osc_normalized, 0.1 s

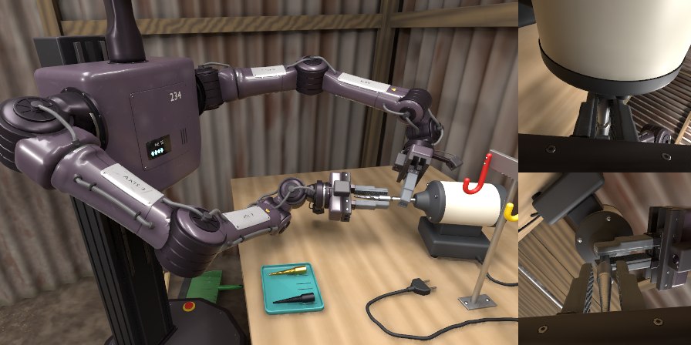R 567 214 117, 95 31 0, -27 82 51, 23. L 613 229 118, -6 -84 -55, 17 -55 82, 12. Base. Camera 622 -480 485, -44 80 -42, 88 47 -2

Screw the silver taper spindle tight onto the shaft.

[0.000, 0.000, 0.000, -0.312, -0.104, 0.001, 0.57, 0.000, 0.000, 0.000, 0.000, 0.000, 0.000, 1.00, 0.000, 0.000, 0.000]
